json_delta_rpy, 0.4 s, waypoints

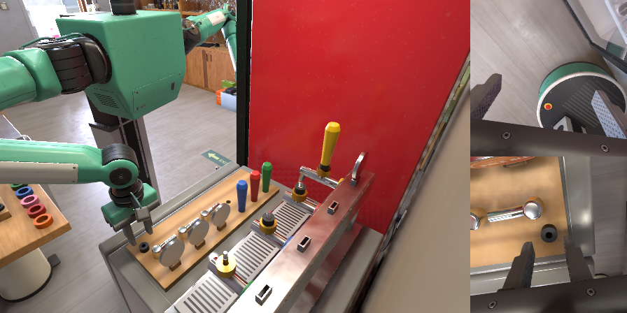R 371 -379 923, 0 0 -100, -24 -97 0, 35. L 245 480 832, 1 -1 -100, 48 -88 1, 110. Base. Camera 780 -649 1431, -39 74 -55, 88 47 -1

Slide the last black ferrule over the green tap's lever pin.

{"right": {"position": {"x": -2.4, "y": -0.4, "z": -42.6}, "rotation": {"roll": -0.2, "pitch": -0.3, "yaw": 0.0}}, "left": {"position": {"x": 0.7, "y": 0.2, "z": -0.3}}, "base": {"forward": 0.1, "left": -0.1, "turn_left": 0.0}}
